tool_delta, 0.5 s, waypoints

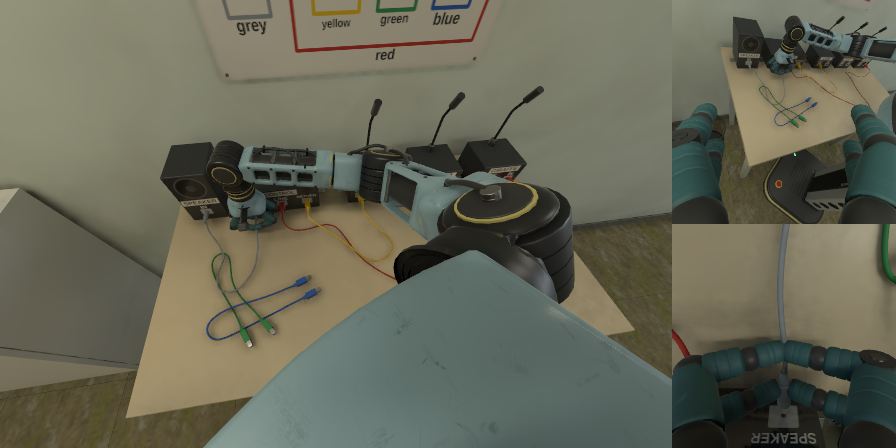R -211 557 369, 0 100 0, -99 0 -17, 0, tips 19 -5 107, 19 5 107, -19 10 107, -19 -10 107. L -402 217 -87, 36 49 79, 93 -31 -23, 112, tips 19 66 131, 19 -66 131, -19 -66 131, -19 66 131. Base. Head -45 56. Camera 578, 0 83 56, 100 0 0

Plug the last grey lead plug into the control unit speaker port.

R494500500500499501500t500512489i500484483m500482484r500517484 L500500500500500500500 B500500500
